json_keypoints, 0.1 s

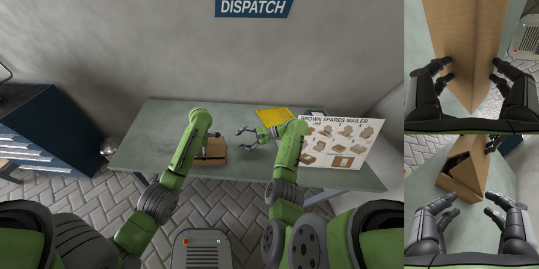R 562 -213 149, 18 80 -57, 76 26 60, 50, tips 18 -33 147, 18 33 147, -18 33 146, -18 -33 147. L 519 6 142, 18 0 -98, -98 -2 -18, 74, tips 18 46 146, 18 -44 147, -18 -43 146, -18 45 146. Base. Head 0 50. Camera 110 -2 734, 64 0 -77, 0 -100 0
{"right": {"points": [540.3, -309.1, 218.1, 535.2, -222.2, 128.5, 587.8, -203.9, 170.2], "thumb": [18.3, -33.0, 146.7], "index": [18.4, 32.6, 146.7], "middle": [-18.4, 32.8, 146.4], "ring": [-18.4, -32.5, 146.6]}, "left": {"points": [497.4, 5.4, 259.9, 473.3, 4.8, 133.3, 565.4, 7.0, 150.5], "thumb": [18.1, 45.7, 146.4], "index": [18.4, -44.0, 146.7], "middle": [-18.4, -43.5, 146.4], "ring": [-18.4, 45.1, 146.3]}, "base": [0.0, 0.0, 0.000], "head": [0.000, 0.872]}

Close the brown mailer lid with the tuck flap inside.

{"right": {"points": [541.0, -307.8, 218.1, 535.8, -221.2, 128.2, 588.5, -202.8, 169.8], "thumb": [18.3, -33.3, 146.8], "index": [18.4, 32.5, 146.3], "middle": [-18.4, 33.2, 146.4], "ring": [-18.4, -32.8, 146.6]}, "left": {"points": [497.5, 6.4, 257.6, 480.4, 6.0, 130.7, 567.4, 8.2, 150.3], "thumb": [18.1, 40.9, 146.4], "index": [18.4, -39.4, 146.7], "middle": [-18.4, -39.1, 146.5], "ring": [-18.4, 38.2, 146.3]}, "base": [0.2, -0.2, 0.000]}
